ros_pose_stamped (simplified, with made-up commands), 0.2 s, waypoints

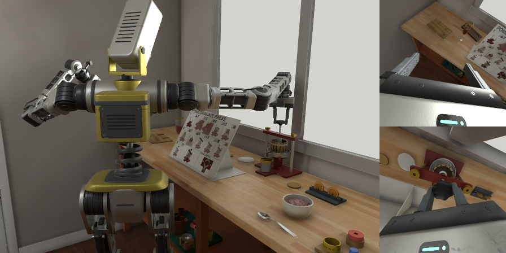R 321 -691 251, 0 0 -100, -46 -89 0, 43. L 515 214 380, 63 -44 -64, -58 -82 0, 110. Base. Camera -1103 -179 551, 97 -5 -22, -5 -100 0
right_pose: {position: {x: 0.3209, y: -0.6913, z: 0.2509}, orientation: {x: 0.972, y: -0.236, z: -0.001, w: 0.002}}
right_gripper: {position: 0.0432}
left_pose: {position: {x: 0.5150, y: 0.2137, z: 0.3800}, orientation: {x: 0.864, y: -0.274, z: 0.403, w: 0.125}}
left_gripper: {position: 0.1100}
base: {forward: 0.0000, left: 0.0000, turn_left: 0.000}

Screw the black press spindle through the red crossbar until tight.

right_pose: {position: {x: 0.3206, y: -0.6896, z: 0.2520}, orientation: {x: 0.937, y: -0.349, z: -0.001, w: 0.002}}
right_gripper: {position: 0.0421}
left_pose: {position: {x: 0.5148, y: 0.2144, z: 0.3800}, orientation: {x: 0.864, y: -0.274, z: 0.403, w: 0.126}}
